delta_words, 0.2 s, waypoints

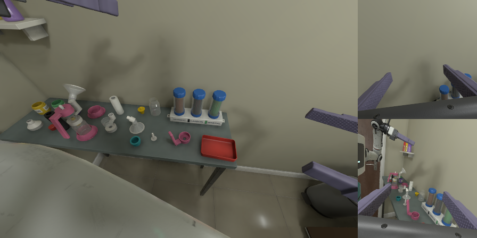R 246 182 115, -81 7 59, 59 -2 81, 128. L -191 23 343, 43 29 85, 88 6 -47, 128. Base. Camera 507, 0 75 66, 100 0 0

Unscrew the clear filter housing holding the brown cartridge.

R right 0 L right 0 B502500512
